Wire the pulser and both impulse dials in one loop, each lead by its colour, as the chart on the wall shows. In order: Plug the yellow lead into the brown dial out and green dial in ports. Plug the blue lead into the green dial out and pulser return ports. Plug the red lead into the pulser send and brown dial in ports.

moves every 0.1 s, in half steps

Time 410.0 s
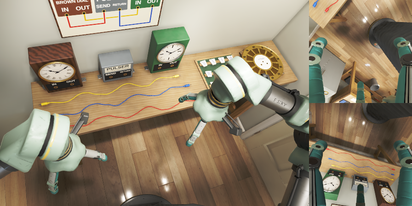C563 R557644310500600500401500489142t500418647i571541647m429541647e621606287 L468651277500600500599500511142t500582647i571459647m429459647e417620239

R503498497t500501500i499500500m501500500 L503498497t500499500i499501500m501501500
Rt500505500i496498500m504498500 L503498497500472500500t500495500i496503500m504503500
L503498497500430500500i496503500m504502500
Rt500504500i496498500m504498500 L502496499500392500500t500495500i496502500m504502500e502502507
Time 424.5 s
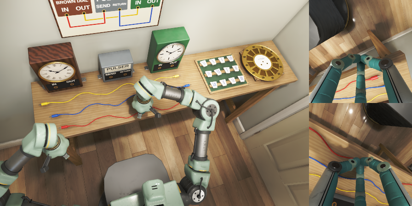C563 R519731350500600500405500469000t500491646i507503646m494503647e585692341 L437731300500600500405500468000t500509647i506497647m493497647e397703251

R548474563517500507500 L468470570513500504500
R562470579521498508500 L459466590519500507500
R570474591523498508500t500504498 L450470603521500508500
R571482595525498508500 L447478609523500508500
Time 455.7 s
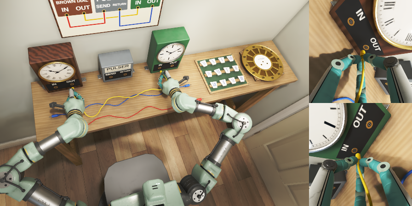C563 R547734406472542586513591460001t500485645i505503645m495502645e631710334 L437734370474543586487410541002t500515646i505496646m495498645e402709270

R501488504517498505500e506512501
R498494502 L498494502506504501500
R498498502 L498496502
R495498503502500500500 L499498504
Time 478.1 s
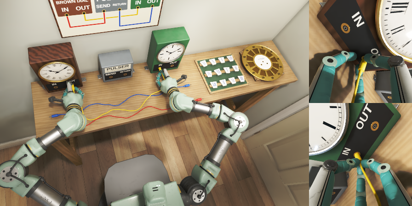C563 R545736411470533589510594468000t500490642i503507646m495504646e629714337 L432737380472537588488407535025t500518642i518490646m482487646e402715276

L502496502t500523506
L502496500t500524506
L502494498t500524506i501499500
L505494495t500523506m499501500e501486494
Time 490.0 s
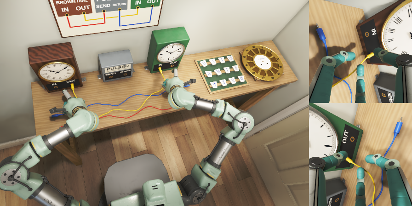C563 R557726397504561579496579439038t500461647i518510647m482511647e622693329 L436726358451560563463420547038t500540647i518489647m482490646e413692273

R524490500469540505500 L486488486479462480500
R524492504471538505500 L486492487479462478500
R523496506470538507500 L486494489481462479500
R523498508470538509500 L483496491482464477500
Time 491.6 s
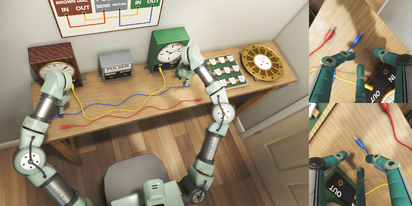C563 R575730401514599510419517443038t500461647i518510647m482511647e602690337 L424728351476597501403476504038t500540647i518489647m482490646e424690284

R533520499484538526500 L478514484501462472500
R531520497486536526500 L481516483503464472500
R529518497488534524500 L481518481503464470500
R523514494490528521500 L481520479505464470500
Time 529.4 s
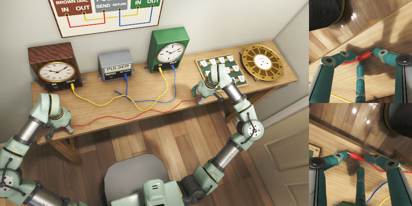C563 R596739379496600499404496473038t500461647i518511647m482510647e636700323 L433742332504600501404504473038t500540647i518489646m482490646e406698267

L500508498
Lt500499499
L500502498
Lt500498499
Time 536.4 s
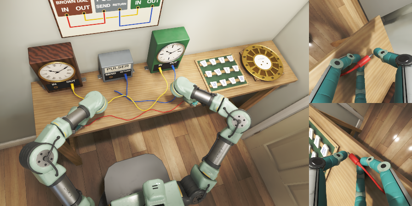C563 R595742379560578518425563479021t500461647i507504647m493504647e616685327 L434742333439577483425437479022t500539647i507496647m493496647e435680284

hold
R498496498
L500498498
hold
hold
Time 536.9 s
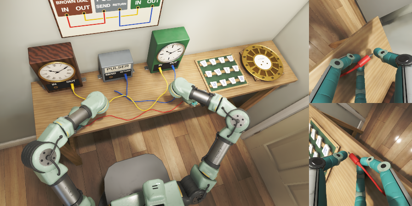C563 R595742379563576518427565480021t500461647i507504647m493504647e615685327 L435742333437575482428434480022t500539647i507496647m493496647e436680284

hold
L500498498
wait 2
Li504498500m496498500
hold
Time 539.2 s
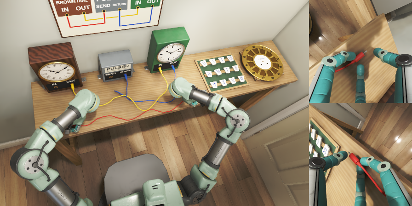C563 R595742379563576518427565480021t500461647i507504647m493504647e615685327 L434740332454588487416452476038t500539647i518490647m482490647e428682279

L492480497511500457500
L492482497513500458500
L493482495511500457500
L493482495511500459500
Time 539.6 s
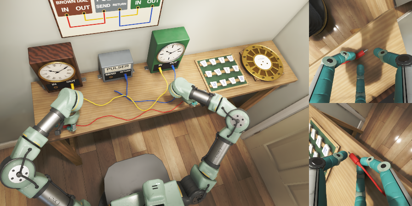C563 R595742379563576518427565480021t500461647i507504647m493504647e615685327 L434737332476597493407475474038t500539647i518490647m482490647e419686273

L493482495511500459500
L492482497513500460500
L494486497510500463500
L494488497509500471500
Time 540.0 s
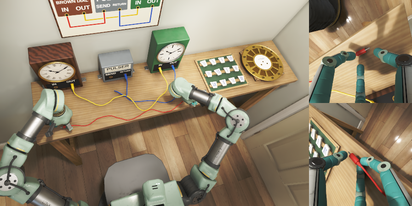C563 R595742379563576518427565480021t500461647i507504647m493504647e615685327 L433735332498600500404498473038t500539647i518490647m482490647e411691268

L498492498505500481500
L500494498
L500496498
hold
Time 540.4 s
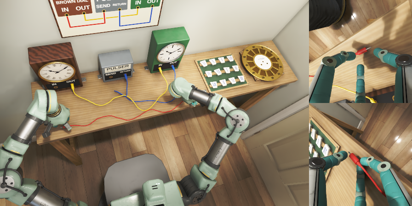C563 R595742379563576518427565480021t500461647i507504647m493504647e615685327 L433734332504600501404504473038t500539647i518490647m482490647e409693267

hold
L508498501500504500500
L514498502500506500500
L514498502
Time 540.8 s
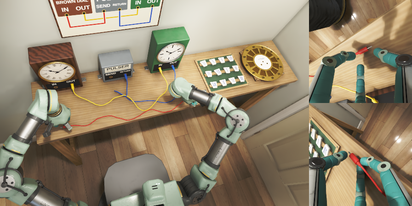C563 R595742379563576518427565480021t500461647i507504647m493504647e615685327 L434734333504600501403504475038t500539647i518490647m482490647e409693267

hold
L504498499
hold
hold
L502510498
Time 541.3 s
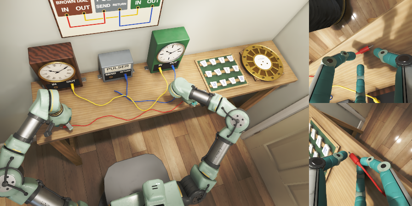C563 R595742379563576518427565480021t500461647i507504647m493504647e615685327 L435734333504600501403504475038t500539647i518490647m482490647e409693268

L502524498
L500534498500502500500
L500536498
L500530498
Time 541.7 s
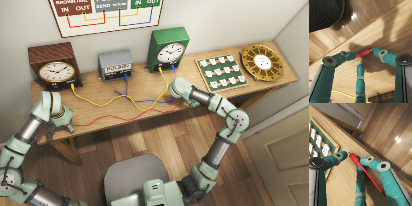C563 R595742379563576518427565480021t500461647i507504647m493504647e615685327 L435740333504600501403504476038t500539647i518490647m482490647e408696268

L500524498
L500518498
L500514498
L500508498
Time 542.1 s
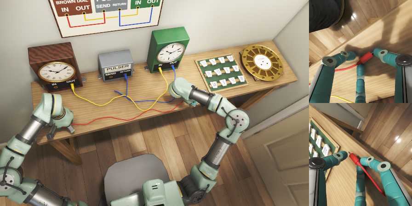C563 R595742379563576518427565480021t500461647i507504647m493504647e615685327 L435743333504600501403504476038t500540647i518490647m482490647e406698268

L500504498t500500499
hold
Lt500499500
hold
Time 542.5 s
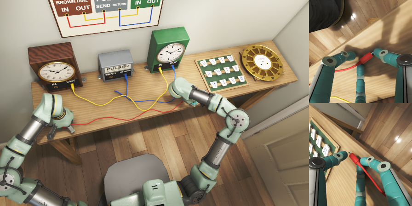C563 R595742379563576518427565480021t500461647i507504647m493504647e615685327 L435743333504600501403504476038t500539646i518490647m482490647e406698268

hold
Li496502501m504502501
Lt500500501
Lt500500502
Li496502500m504502500
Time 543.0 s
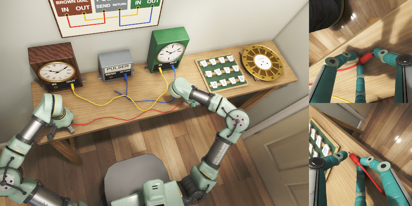C563 R595742379563576518427565480021t500461647i507504647m493504647e615685327 L435743333504600501403504476033t500539647i515491648m485491648e406698269

Li496502500m504502500
R500498498 Li496502500m504502500
Lt500500499i495503499m505503499
Li495503499m505503499
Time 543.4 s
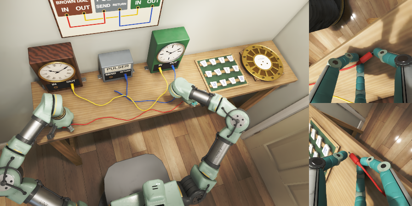C563 R595742378563576518427565480021t500461647i507504647m493504647e615685327 L435743333503600501403504476026t500539647i510494648m490494648e406698269

Lt500500498
Lt500500498
Lt500499498i497502498m503502498
Lt500498499i496503497m504503497
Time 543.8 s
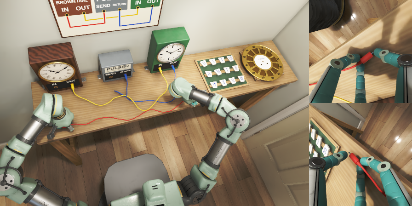C563 R595742378563576518427565480021t500461647i507504647m493504647e615685327 L435743333504600501403504476023t500540645i508495647m492495647e406698269

Lt500497501m505504497
Lt500497503i496503497m505504497
L500500498499500504500
L502500498498500512500t500497502i496502498
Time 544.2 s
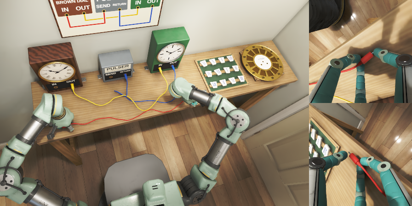C563 R595742378563576518427565480021t500461647i507504647m493504647e615685327 L435743333503600501403504476020t500539647i507496646m494496646e406698269

L504500499494498521500
L504500499493498531500
L506498499490500537500t500501498i500499501m500499501
L508494499491500539500t500504498
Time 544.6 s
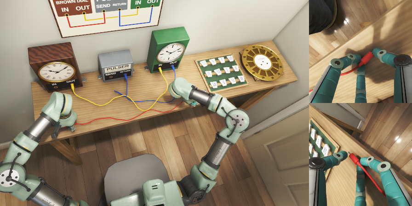C563 R595742379563576518427565480021t500461647i507504647m493504647e615685327 L435744333488599497404488476019t500538648i507497646m493497646e411693272

L508492499491500541500t500504498
L506494499491500541500t500501500m500499500
L506494501491500543500t500498500
L506496499489500543500
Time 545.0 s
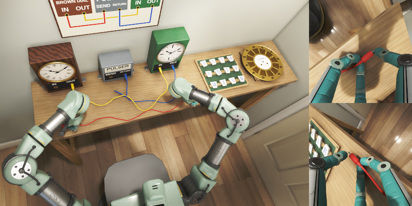C563 R595742379563576518427565480021t500461647i507504647m493504647e615685327 L436743333466594492409465478023t500541646i507496647m493496647e420687277

L508496499491500543500
L508496499491500541500
L506496499491500539500
L504496499492500533500
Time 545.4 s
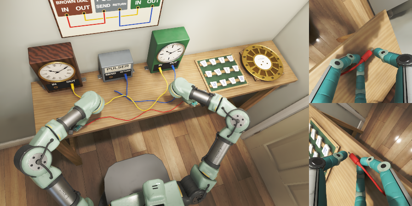C563 R595742379563576518427565480021t500461647i507504647m493504647e615685327 L436742333445582487420443480022t500540646i507496647m493496647e431682282

L502498498494500525500
hold
hold
L500498498
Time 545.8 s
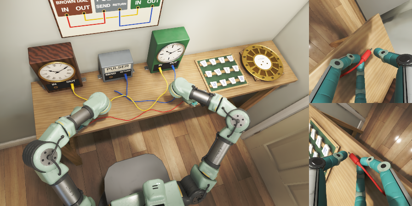C563 R595742379563576518427565480021t500461647i507504647m493504647e615685327 L437742333436575484427434482022t500540646i507496647m493496647e437680285

hold
hold
R500496498500498498500t500506500i501501500m498501500 L498496498t500496501i501499500m499499500
R500496498500496498500
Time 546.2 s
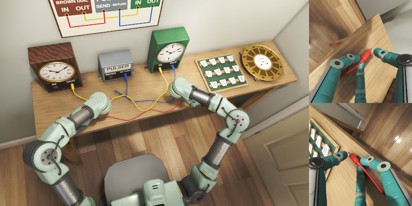C563 R595742379563576518427565480021t500462647i508504647m493504647e615685327 L437742333436575484427434482022t500539646i507495647m492496647e437680285

R500494498500494498500t500506500 L496496497500500498500t500496500
R500494498500494498500t500506500 L496496497t500494500
Rt500506500 Lt500494500
R501494496500496500500t500506500 L498496498t500495500
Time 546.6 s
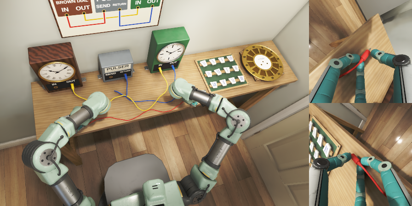C563 R595742379563575520428566477017t500470647i508505647m491505647e615685327 L436741333437576485426435482019t500532647i508495647m492495647e437680284

Rt500506500 Lt500494500
Rt500506500 L500494498t500494500
Rt500506500 Lt500495500
R498494498t500506500 Lt500494500
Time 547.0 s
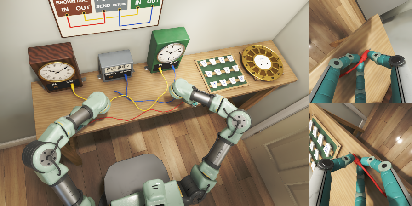C563 R595741379562575521429566477012t500478647i508505647m491505647e616685326 L436741333437576485426435482014t500525647i508495647m491495647e437680284

Rt500506500 L499496496t500495500
Rt500506500 L499496496t500495500
R500494498t500506500 Lt500494500
R496494497t500502499i496498498m504497498 L498494498500502500500t500494500
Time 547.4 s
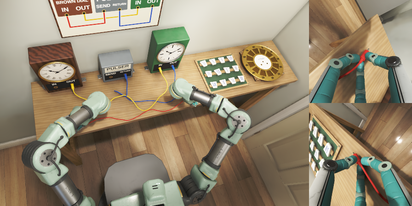C563 R595741379562575521428566476009t500484647i509505647m491506647e616684326 L436741333437576485426435482010t500519647i508495647m491495647e437679284

R478488496502492498500t500504497i491495495m509494495 L498488502500508502500t500494500
R452482496503482494500t500507495i487493492m513492492 L495482507501518504500t500498499i496503498m504503498
R422472493503468492500t500508496 L492474511501530508500t500496497i492506495m509506495
R400466491504460490500 L488468512500538510500t500493495i488508492m513508492
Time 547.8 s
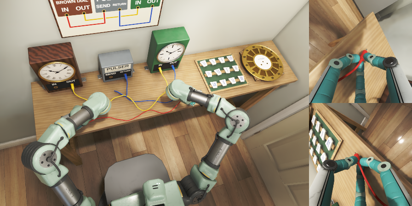C563 R589739379562574527432568472004t500485646i506503645m493504646e612682326 L436739335434575490426433488007t500516647i508495647m492495647e437678283

R388464491506454491500i490495494 L486466514500542512500t500492496i488507493
R384466491506452491500 L485466516500544512500
R384470491508452491500 L487470516500544512500i489506494
R384474491508452491500m509495495 L487474516500546510500
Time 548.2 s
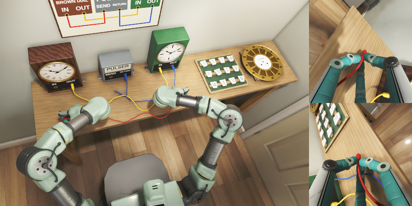C563 R571733378557569545445572457002t500486646i504502645m494503645e602678326 L433733338429570506430429506005t500516646i507496646m493496646e436675278

R386478491510452491500 L487478516502546511500
R386482491509452493500 L487482516504546511500
R386484491509452493500t500507497 L485484516504544511500
R386486491509452493500 L485486516504544511500
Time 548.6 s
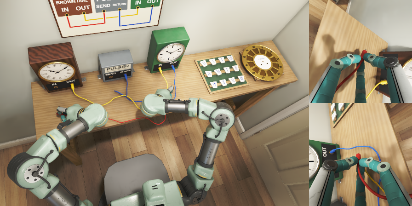C563 R552730377545564562462577449002t500486646i505502645m494503646e592676326 L431730341429565526438424522005t500516646i507496646m493496646e431675272

R386488491509452493500 L485488516506544511500
R386490493511452496500 L485490516506546511500
R384490493511452496500 L483490515508546512500e450520461
R382492492511452498500 L483492515507546509500e446524459
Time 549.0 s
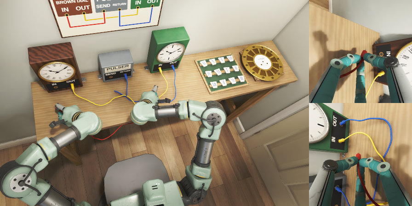C563 R532729376529559576479581445001t500486646i504503645m494503646e583675327 L428729345434560545451420534005t500516646i507496646m493496646e423677266

R380496492511452498500 L483494517509544510500
R375500493512452498500 L483498517509544508500
R373504493512452500500 L483502519509544508500
R371508495512454500500i491495495 L480508521509546508500
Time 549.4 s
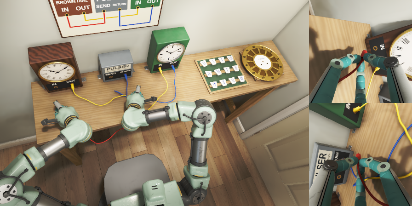C563 R511729375508554584495584447001t500486646i504503645m494503646e574677329 L425729349445555563464416541005t500516646i507496646m493496646e413682259

R374512499510456502500 L479512527511546508500
R383516509510456502500 L476516533511544506500
R402520526510460502500 L474520546511542506500
R424520542510462502500m510494494e486548536 L474520557509538506500
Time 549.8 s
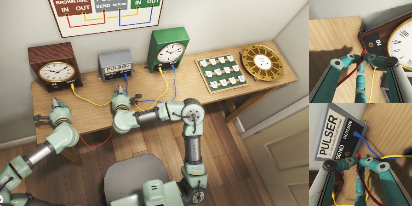C563 R490731377487549586507587452001t500486646i504502645m494503646e566683333 L422731354461549578478413544005t500516646i506496646m493496646e403694253

R451520551508470501500 L478520559508530503500
R471516550506478503500 L481514552506522503500
R488510535504486503500 L490508533
L495502515
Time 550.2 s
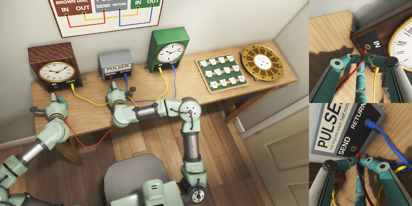C563 R483735384474546585513589456001t500486646i504502645m494503646e566689338 L418735364472546584486411543005t500516646i506496646m493496646e398702254

L501498504502502500500
hold
hold
hold
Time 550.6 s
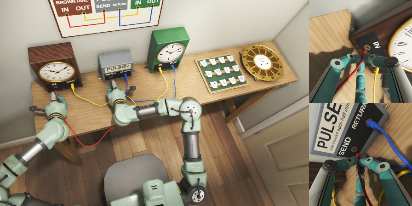C563 R482735385473545585513589457001t500486646i504502645m494503646e567690339 L418735364473545585486411543005t500516646i506496646m493496646e398702254

L502498498
hold
R506496499 L504496499
hold
hold
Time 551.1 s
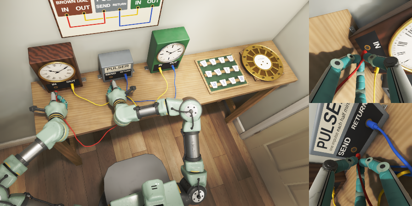C563 R483735385473545585513589457001t500486646i504502645m494503646e567690339 L418735364473545585486411543005t500516646i506496646m493496646e398702254

R504498499 L504496499
hold
hold
R506492503510498504500 L500500502508504503500e496508499
R505486505519496507500 L497504506515506505500
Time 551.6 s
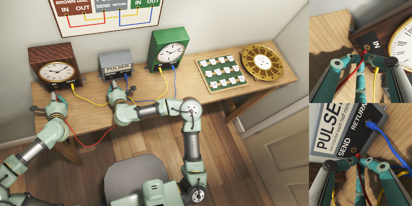C563 R483735385472544585513590458001t500486646i504502645m494503646e568690339 L419735365473544586487410542005t500516646i506496646m493496646e398702254

R505486505519496507500 L497506506515506505500
L499504506
R502494502 L501498506
R501498504502500500500 L501498508
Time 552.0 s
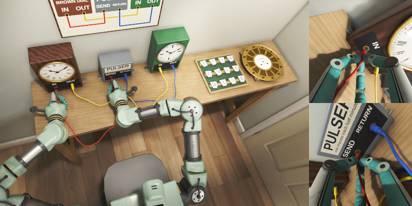C563 R483733386469536588511593465001t500486646i504502645m495503646e568690339 L418736366475538589489408537005t500516646i506496646m493496646e396705254

R499498506 L501498508
R499500506 L501498508
R499498506 L501496506
R499498506 L501496504
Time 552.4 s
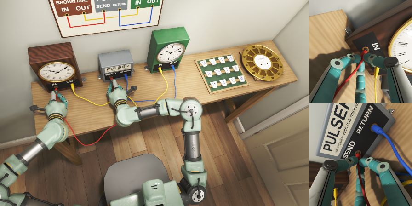C563 R483733387470536588511593466001t500486646i504502645m494503646e568691339 L418736367475538589489408537005t500516646i506496646m493496646e397706255

R501500504
R502504502
R504508501
R504510501
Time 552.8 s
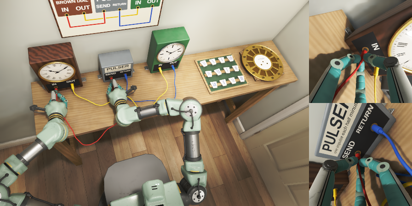C563 R483734388469536588511593466001t500486646i504502645m495503646e568691340 L418736368475538589490407536005t500516646i506496646m493496646e397706255

R502512500
R502512500
R502512500
R502512500
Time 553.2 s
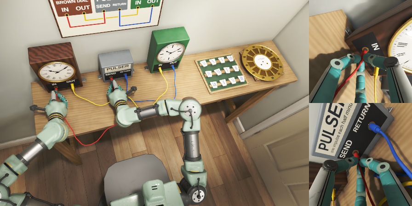C563 R483735388470536588511593466001t500486645i504503645m495504646e567692340 L418736368475538589490407536005t500516646i506496646m493496646e397706255

hold
hold
hold
hold
R501502504t500511495i486490489m515490489 L499498504t500487494i484509489m516509489
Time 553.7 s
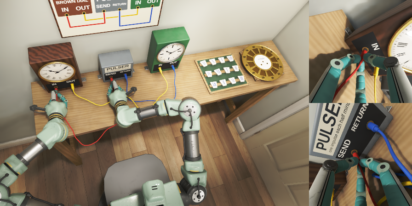C563 R483736388470535588511594466001t500487645i504504646m495505646e567693340 L418736368475538589490407536005t500516646i506496646m493496646e397706255

R499502508t500515493i481488485m520487484 L499498508t500483491i479512484m521512484
R498502514t500515492i481487484 L496500513
R497504516 L495500515i479513484m521513484
R497504518 L495500517
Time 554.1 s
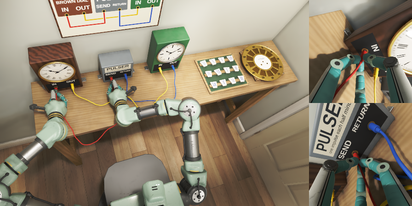C563 R482736389469535589511594467000t500488644i504503645m496505646e567693341 L417736369475538589490407536003t500514645i505495646m494495646e397706256

R497506520 L495500519
R496506524 L494500523
R494506525 L493500527
R494506523 L493500527
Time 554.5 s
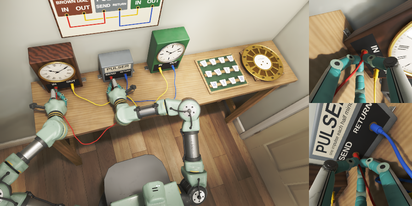C563 R482736390469535589511594467000t500488644i503504645m496505646e567695342 L417736370475538589489408537003t500514645i505495645m495495646e397706257

R496506524 L492500523
R496506524 L492498521
hold
hold
R496508522
